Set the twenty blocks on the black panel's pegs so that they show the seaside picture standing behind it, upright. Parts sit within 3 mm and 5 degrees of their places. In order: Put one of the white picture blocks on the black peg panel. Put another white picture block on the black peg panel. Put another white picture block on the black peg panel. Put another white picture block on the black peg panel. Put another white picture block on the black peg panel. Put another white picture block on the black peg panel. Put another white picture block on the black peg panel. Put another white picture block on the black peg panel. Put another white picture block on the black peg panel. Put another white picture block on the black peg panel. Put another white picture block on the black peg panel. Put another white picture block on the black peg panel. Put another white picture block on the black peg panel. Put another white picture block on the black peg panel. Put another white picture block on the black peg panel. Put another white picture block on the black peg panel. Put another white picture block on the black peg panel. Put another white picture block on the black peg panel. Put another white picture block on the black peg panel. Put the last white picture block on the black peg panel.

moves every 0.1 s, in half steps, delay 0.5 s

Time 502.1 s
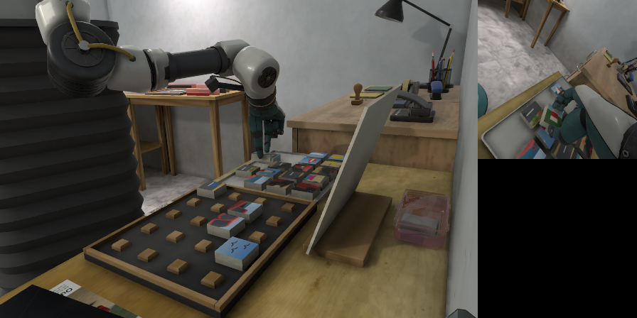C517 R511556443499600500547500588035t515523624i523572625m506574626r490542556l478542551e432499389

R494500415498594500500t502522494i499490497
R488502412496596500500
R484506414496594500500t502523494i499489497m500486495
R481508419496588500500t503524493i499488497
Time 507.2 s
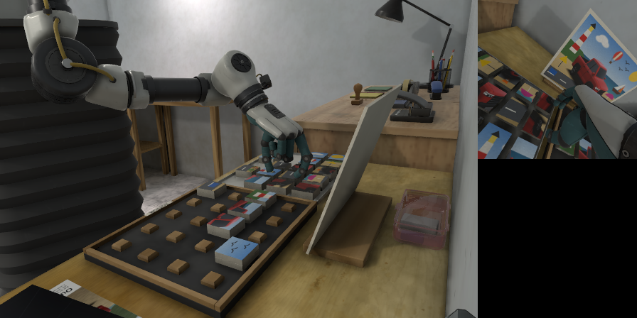C517 R526559421499600500584500445050t515514624i523579625m507580625r490540565l478539560e430504406

R533506530500498500500
R514502516
hold
hold
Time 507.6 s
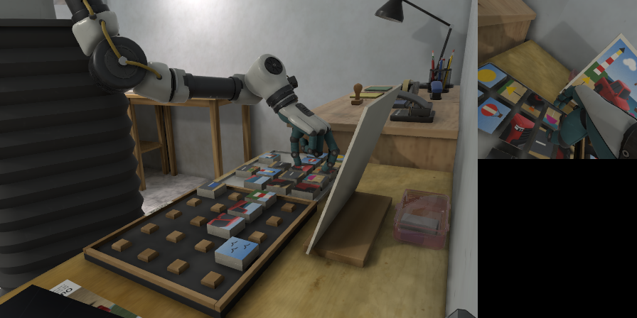C517 R542561434500600500584500446050t515514624i523579625m507580625r490540566l478539560e445500422

hold
hold
hold
R496496498
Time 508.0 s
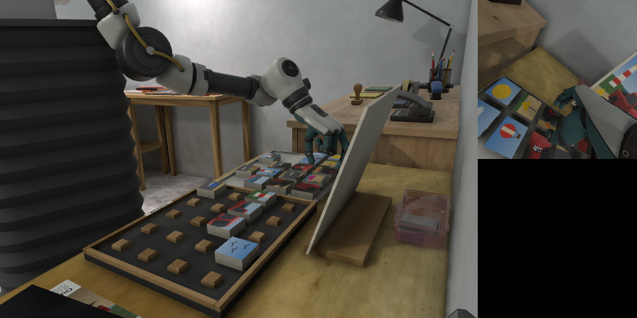C517 R547562439499600500585500447050t515514624i523579625m507580625r490540566l478539560e451497427

hold
hold
hold
R498506500498500498500
R498516500496500496500
